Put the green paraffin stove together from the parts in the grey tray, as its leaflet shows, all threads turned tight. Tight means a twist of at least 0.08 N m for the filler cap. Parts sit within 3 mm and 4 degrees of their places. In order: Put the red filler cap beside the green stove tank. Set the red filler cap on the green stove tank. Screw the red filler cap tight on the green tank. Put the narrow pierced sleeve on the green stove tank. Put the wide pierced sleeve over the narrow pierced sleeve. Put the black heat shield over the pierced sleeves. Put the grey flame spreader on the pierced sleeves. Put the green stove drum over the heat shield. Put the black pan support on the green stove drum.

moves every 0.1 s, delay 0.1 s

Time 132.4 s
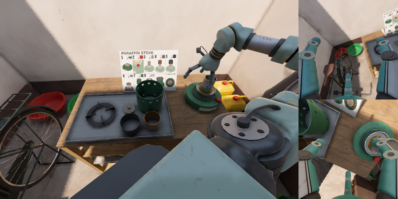C549 R561603376483597516598516511128t500428647i562536647m438536647e617543314 L368530271477535591596495526142t500582647i571459647m429459647e372549160 E462549

R465504477502478500500
R466504478502478500500
R465505478502478500500
R465506478502478500500
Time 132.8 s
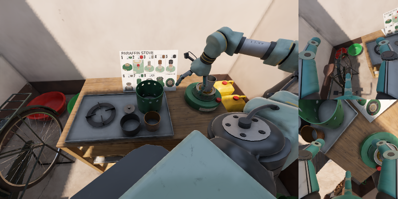C549 R550604369480597513593515534128t500428647i562536647m438536647e615544317 L368530271477535591596495526142t500582647i571459647m429459647e372549160 E462549

R465507477503478500500
R466508478503478501500
R466508478503478501500
R466509478503478501500
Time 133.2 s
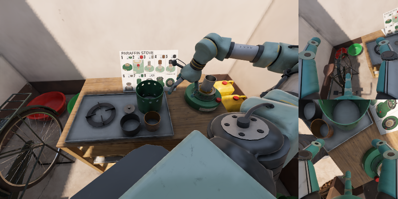C549 R537607361476597511580513559128t500428647i562536647m438536647e612547322 L368530271477535591596495526142t500582647i571459647m429459647e372549160 E462549

R466511478503478501500
R467513478504478501500
R468514478504478501500
R468515479504478501500
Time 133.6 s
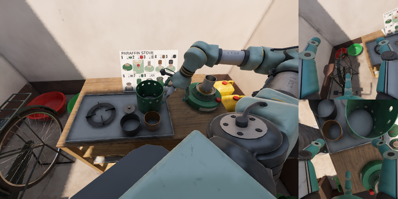C549 R523613352473596507557510582128t500428647i562536647m438536647e607552329 L368530271477535591596495526142t500582647i571459647m429459647e372549160 E462549

R469517480504478502500
R469519481504478502500
R472522481505479502500
R474524482505479502500
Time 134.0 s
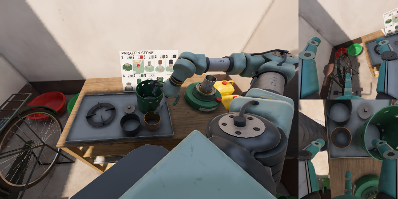C549 R512619346470595504535507593128t500428647i562536647m438536647e599558336 L368530271477535591596495526142t500582647i571459647m429459647e372549160 E462549

R479526485504481502500e482516513
R484525489504483502500e485513510
R491523494504486501500
R496519496503489501500
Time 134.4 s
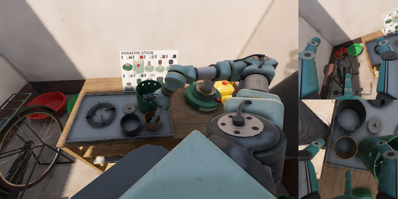C549 R505628341467594502512502599128t500428647i562536647m438536647e594563340 L368530270477535591596495526142t500582647i571459647m429459647e372549160 E462549

R499512498
R500505499500497501500
hold
R501498499
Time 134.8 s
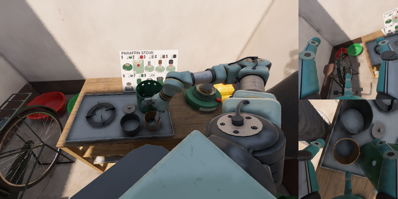C549 R504633341466594501504500600128t500428647i562536647m438536647e593565340 L368530270477535591596495526142t500582647i571459647m429459647e372549160 E462549

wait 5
R501499500
R501500500
hold
hold
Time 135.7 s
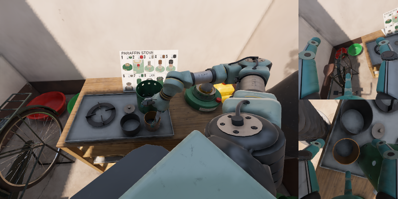C549 R504633341466594501504500600128t500428647i562536647m438536647e594564340 L368530270477535591596495526142t500582647i571459647m429459647e372549160 E462549

R501499499
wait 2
R501507501501500500500t500508500i496498500m505498500
R500516502
R500526502t500506500i496498500m505498500
R500529501i496498500m505497500
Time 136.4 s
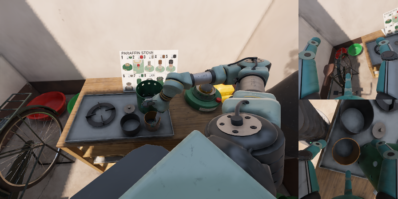C549 R504636342466594502504500600118t500434647i559534647m442534646e593567340 L368530270477535591596495526142t500582647i571459647m429459647e372549160 E462549

R501528500i496498500
R501523499i496498500m505497500
R501517499t500502500i496497500m505497500
R501511499t500503500i496497500m505497500
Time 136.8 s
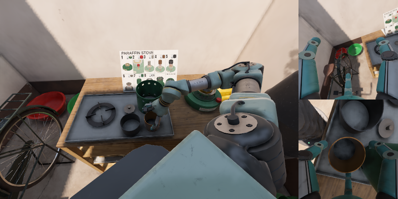C549 R504646342466594502504500600111t500435647i555532647m447531646e591571340 L368530270477535591596495526142t500582647i571459647m429459647e372549160 E462549

R501505500t500504500i496497500m505497500
Rt500504500i496498500m505497500
Rt500503500i496498500m505497500
R500499499t500503500i496498500m505497500
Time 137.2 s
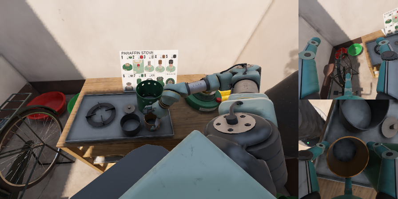C549 R504649342466594502504500600099t500440647i550529647m453528646e591571340 L368530270477535591596495526142t500582647i571459647m429459647e372549160 E462549

Rt500504500i496498500
Rt500504500i496497500m505497500
R501499499t500502500m504498500
Rt500509500i488493499m512493499
Rt500516499i479488497m520488496
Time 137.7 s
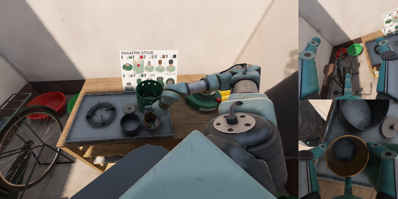C549 R504649342466594502504500600093t500442647i547527647m456526646e591571340 L368530270477535591596495526142t500582647i571459647m429459647e372549160 E462549

Rt500519499i476487497m523487496
hold
R501497499i478488497m522487496
R501486499500501500500i478487497
R501472500500503500500
